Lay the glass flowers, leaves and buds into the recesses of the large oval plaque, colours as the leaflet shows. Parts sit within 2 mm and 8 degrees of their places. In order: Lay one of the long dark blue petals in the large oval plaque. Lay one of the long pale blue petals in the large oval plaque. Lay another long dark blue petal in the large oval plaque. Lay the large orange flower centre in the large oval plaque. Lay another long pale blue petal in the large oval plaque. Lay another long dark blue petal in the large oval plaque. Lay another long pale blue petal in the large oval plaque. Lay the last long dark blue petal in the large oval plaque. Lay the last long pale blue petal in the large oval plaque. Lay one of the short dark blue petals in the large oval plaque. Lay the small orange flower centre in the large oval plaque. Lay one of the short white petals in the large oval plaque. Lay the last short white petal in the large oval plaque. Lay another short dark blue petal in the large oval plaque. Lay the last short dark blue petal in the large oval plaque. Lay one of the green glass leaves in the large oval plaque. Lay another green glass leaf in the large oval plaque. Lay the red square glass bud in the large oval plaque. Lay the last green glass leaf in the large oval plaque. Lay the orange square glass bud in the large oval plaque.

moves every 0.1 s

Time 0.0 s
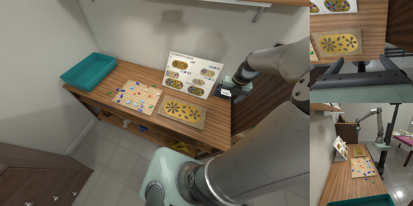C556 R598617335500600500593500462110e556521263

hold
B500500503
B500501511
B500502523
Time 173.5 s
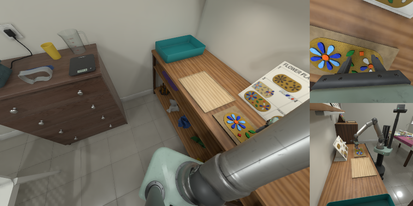C556 R657647293501600500567500426060e588533272

R492454506
R490456507
R489464508
R491474507500500501500
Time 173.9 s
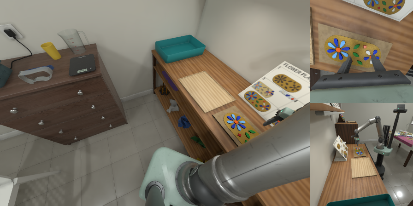C556 R652628296501600500567500426060e578527266

R494483505
R497492503
hold
hold
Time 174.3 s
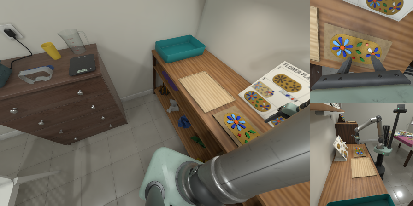C556 R651624297500600500567500426060e576526265

hold
hold
hold
hold
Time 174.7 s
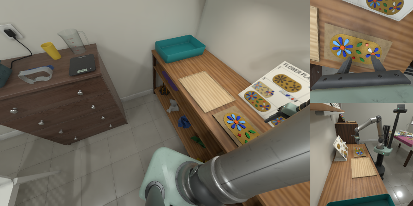C556 R651624297500600500567500426060e576526265

hold
hold
hold
hold
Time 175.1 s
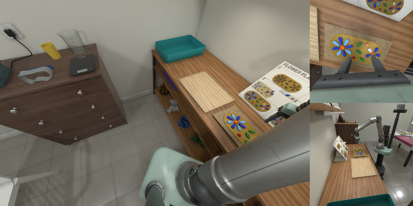C556 R651624297500600500567500426060e576526265

done
